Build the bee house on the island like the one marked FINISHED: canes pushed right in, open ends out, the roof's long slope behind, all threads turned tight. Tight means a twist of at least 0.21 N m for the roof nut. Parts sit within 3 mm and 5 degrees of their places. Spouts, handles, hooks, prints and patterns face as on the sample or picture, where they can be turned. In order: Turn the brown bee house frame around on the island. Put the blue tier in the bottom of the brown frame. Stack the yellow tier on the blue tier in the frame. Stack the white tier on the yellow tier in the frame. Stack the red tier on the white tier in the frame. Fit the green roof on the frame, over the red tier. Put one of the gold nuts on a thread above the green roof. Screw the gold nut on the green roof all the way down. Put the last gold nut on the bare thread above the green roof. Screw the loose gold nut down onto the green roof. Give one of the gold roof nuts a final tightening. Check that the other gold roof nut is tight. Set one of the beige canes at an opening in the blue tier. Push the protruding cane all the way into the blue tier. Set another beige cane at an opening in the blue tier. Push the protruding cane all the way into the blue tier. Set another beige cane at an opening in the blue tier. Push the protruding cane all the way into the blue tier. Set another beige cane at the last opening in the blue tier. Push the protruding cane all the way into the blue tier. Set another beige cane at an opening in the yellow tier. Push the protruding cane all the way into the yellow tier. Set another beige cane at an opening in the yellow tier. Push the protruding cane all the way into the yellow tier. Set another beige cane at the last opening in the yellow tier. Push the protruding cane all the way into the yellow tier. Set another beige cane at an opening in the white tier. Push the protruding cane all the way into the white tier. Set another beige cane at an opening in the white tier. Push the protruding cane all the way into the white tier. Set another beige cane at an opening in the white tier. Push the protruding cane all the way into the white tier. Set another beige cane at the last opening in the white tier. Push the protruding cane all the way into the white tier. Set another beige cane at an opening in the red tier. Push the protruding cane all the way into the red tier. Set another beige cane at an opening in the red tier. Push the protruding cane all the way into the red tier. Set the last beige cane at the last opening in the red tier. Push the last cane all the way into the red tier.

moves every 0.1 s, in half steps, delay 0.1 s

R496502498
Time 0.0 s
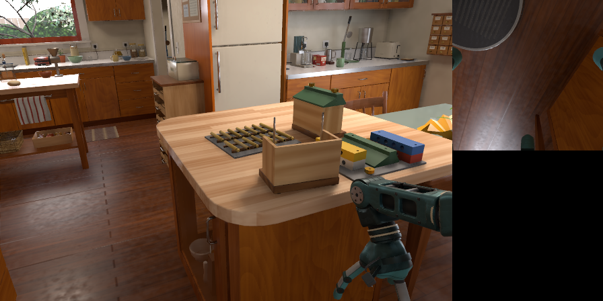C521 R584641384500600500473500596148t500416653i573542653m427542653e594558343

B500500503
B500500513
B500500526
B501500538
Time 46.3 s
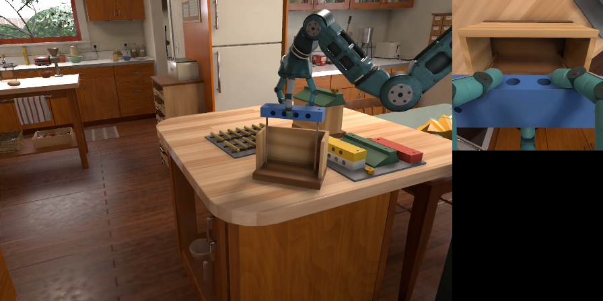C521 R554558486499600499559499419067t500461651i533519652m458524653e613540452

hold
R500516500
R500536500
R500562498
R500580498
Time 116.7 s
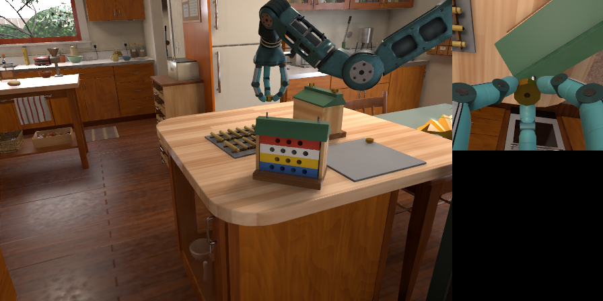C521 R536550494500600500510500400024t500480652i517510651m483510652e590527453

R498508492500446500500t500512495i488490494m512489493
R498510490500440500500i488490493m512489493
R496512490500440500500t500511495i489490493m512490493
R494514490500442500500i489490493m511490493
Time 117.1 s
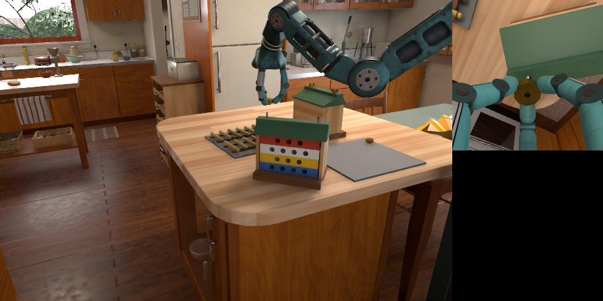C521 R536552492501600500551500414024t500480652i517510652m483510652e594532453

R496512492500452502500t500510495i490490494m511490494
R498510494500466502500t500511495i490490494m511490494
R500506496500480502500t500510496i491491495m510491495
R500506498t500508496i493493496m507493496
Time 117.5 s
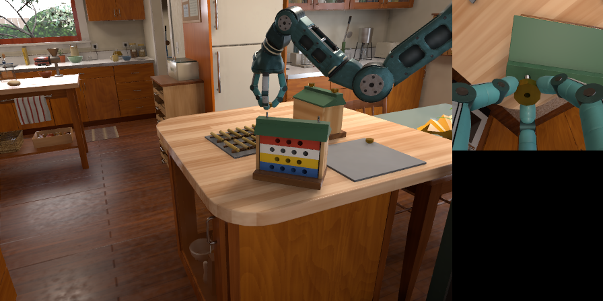C521 R535555490500600500572501431024t500480652i517510652m483510652e597534453

R500504500498498500500i493493496m507493496
R500502500t500509496i492492495m509491495
R500500500500500500500t500511495i490490494m511490493
Rt500513494i486488491m515488491
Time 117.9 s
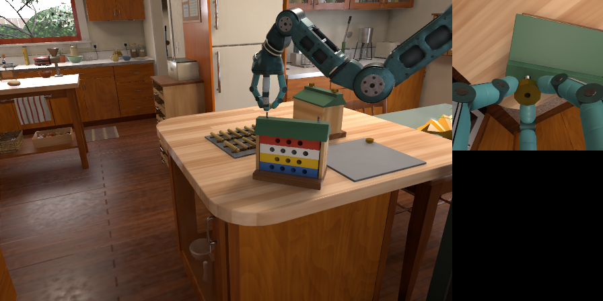C521 R535555490500600500573500432024t500480651i517510652m483510652e597535454

Rt500514494i486488491m515487491
R502504498i485487491m515487491
R500512498502500498500t500515493i485487491m516487490
R500514498t500514493i486487491m515487490
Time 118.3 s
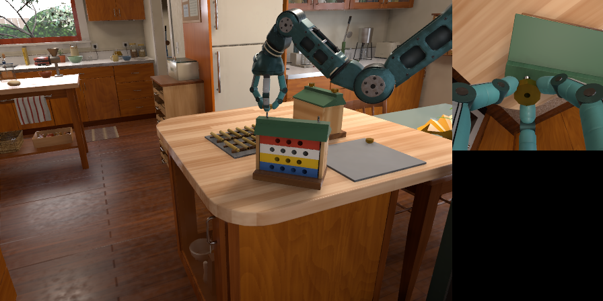C521 R535557490500600500573500432023t500480651i517510651m483510652e597535453

R500514498t500513494i487488493m513488492
R500510500t500510496i492491496m509491495
Ri491491495m509491495
Ri491491495m509491495
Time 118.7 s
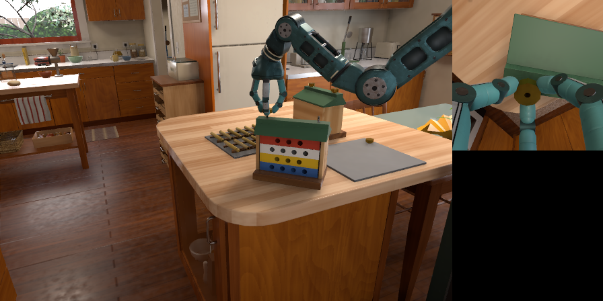C521 R535559490500600501573500432024t500480652i517510652m483510652e598536453

Ri491491495m509491495
Rt500510496i492491495m508492495
R500504500i492492496m508492496
R500510502t500509496i493492496m507492496
R500512502500506500500i493492496m507492496
R500508500500516500500i493492496m507492496
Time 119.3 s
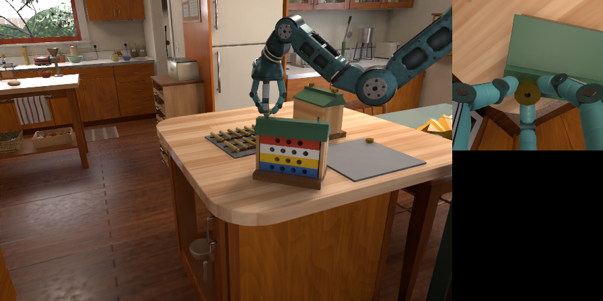C521 R535560490500600500573500431024t500480652i518510652m483510652e598536452

R500504500500548500500i493492496m507492496
R502502500500584500500i493492495m508492495
R502502500500604500500i493492495m508492495
R500502500500608500500t500510495i492491495m510491494
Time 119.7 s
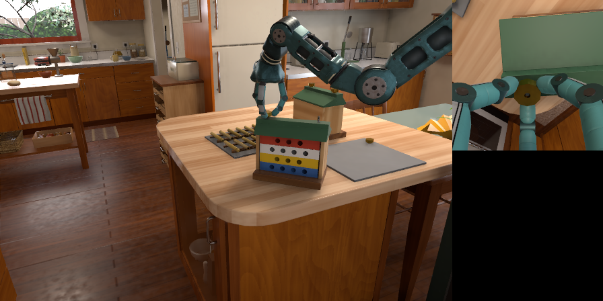C521 R535561490500600500536500407024t500480652i517510651m483510652e594533450

R500502500502608500500t500513494i489489493m513488492
R502500500502606500500t500515493i485486491m516486490
R502500500500572500500t500516492i483485489m518485488
R502500502500530498500i483486489m518485488
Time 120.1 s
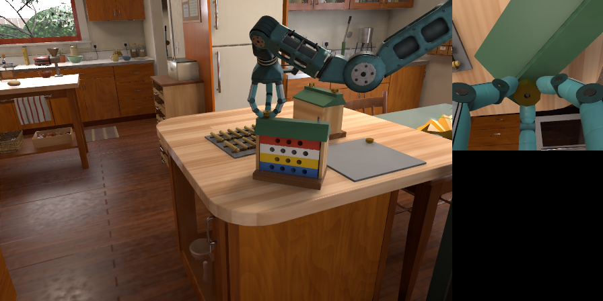C521 R535561490500600501460500408023t500480651i517510651m483510652e586524451

Ri484486490m518485489
Rt500516492i483485489m518485488
Rt500514493i485488491m516487490
R502498500500492500500t500506498i494494497m507494497
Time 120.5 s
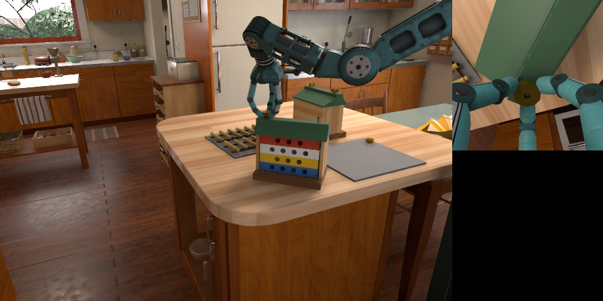C521 R535561490501600501454501411023t500480651i517510651m483510651e585523451

R502494500500482500500t500499500i501500500m499500500
R502494500498450500500t500499500
R502496500498412502500t500499500i501501500m499501500
R502496500500392502500t500498500i501501500m498501500
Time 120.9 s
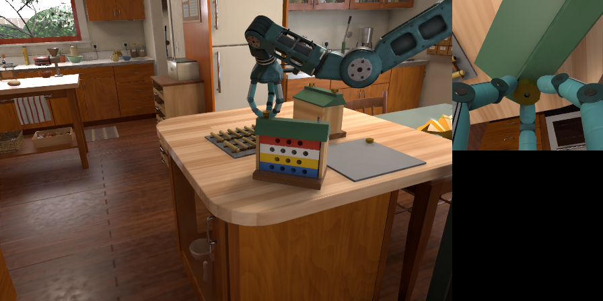C521 R535561490501600500479500402027t500478652i519511652m482511652e589528450

R500498500500388500500
R500500500500388500500t500499499
R500502502500392500500t500500499m500500499
R500500502500428502500t500499500i502501500m498501500
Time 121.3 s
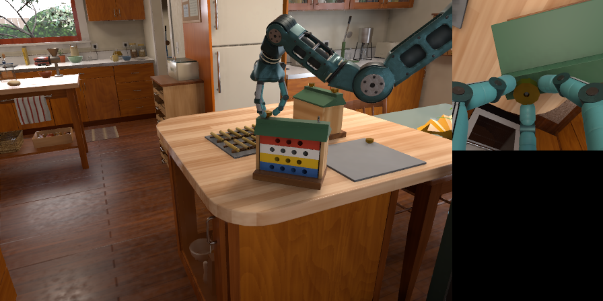C521 R535560490501600500558500419030t500476651i520511652m480512652e597536452

R500498502500470502500t500498501i502501500
Ri503502501
hold
hold
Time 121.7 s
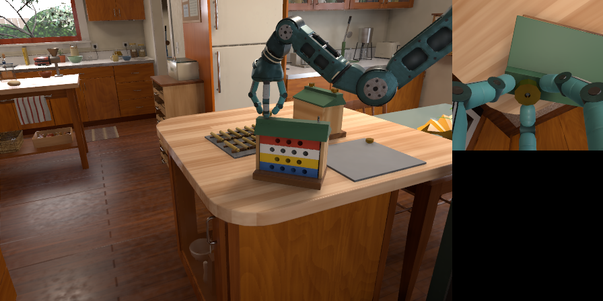C521 R535560491500600501575500434034t500475652i522513652m478513652e599536453

Rm499501500
R500502500500502500500t500503500i496498500m503498500
R500502500500506500500t500504501
R500502498500508500500i495497500
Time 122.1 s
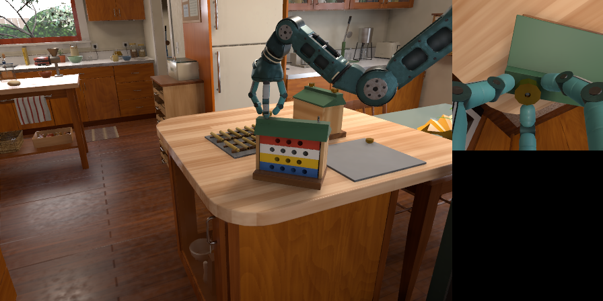C521 R535560491500600500574500433033t500476652i521512653m479512652e599536453

R500500498500510500500t500501500i497498499
R500500498500526500500t500509496i488493494m511494495
R500500498500564500500t500512494i485491492m515492493
R500500498500596500500t500508497i490494496m510494496
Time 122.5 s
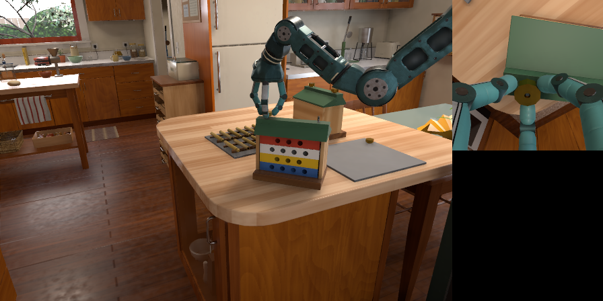C521 R535561490500600500562500421025t500479652i517510652m482510652e597535451

R500498498500610500500t500508496i489494495m511494495
R498498498500612500500t500510496i488493494m513493494
R498498500502612500500t500511495i486492493m514492493
R500498500502594498500t500512495i485491492m515491492
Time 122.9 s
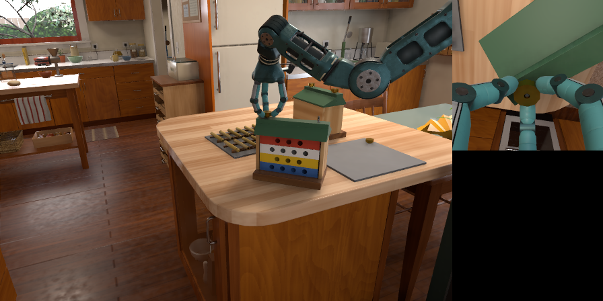C521 R535561490500600500486500401024t500479652i517510652m482510652e588527451

R500498500502552498500t500513494i484490491m517490491
Rt500511495i486492492m515491492
Rt500508496i489494494m511493494
Rt500507497i490494495m510494495
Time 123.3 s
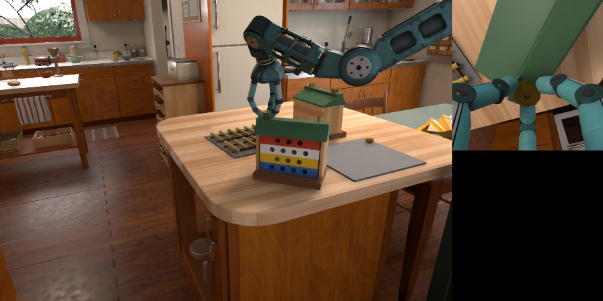C521 R535561490501600501454501411023t500480652i517510652m482510652e585523451

hold
Rm511493495
R498496500
hold
hold
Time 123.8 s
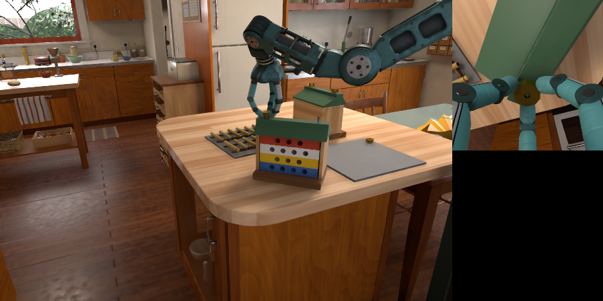C521 R535561490501600501455501411024t500479652i517510652m482510652e585523451

R500496500500492502500t500505498i493496497m507496497
R500494502500478500500t500501500i499499500m501499500
R500496500500444500500t500499500i501500500m499500500
R500498500500410500500t500498500i501501500m499501500
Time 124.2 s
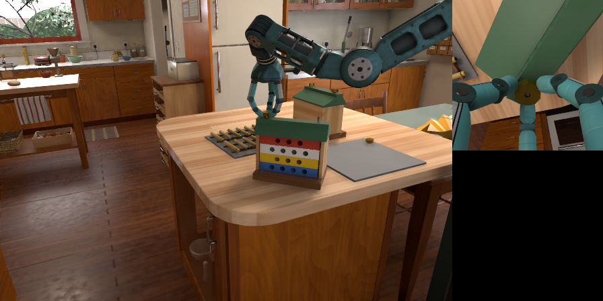C521 R535560490500600500474500403026t500478652i519511653m482510652e588526451

R502500500500392500500t500498499i501501499m498501499
R502500500500390500500t500497499i502501499m498501499
R502500500500390500500t500498500m498501500
R500502502500396500500
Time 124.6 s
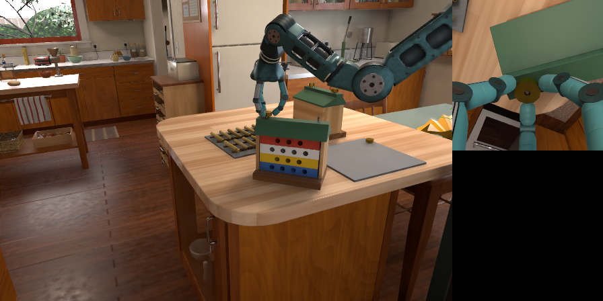C521 R535560490500600500553500415031t500475651i520512652m480512651e596535451

R500502502500436500500t500499501i502501501m498501501
R500500500500478500500
R502500498
Rt500499500i501501500m499501500
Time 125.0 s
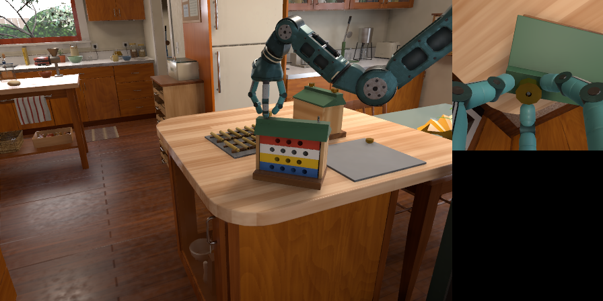C521 R535560491500600501575500434034t500474652i522513653m478513652e598536453

Rt500503500i497498500m502499500
R500502500500504500500t500505500i496497500m504498500
R500502500500508500500
R500502500500510500500t500502499i496498498m503498499
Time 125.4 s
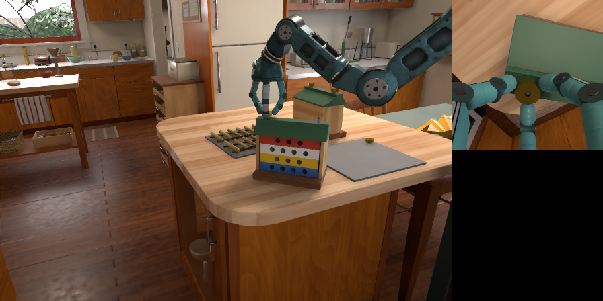C521 R535560491500600501573500431028t500478652i519511653m480511653e598536452

R500500500500516500500t500508496i488493494m511493494
R500500500500550500500t500509496m512493494
R500500500500588500500t500511496i486492493m514492493
R500500500500608500500t500511495m515491492
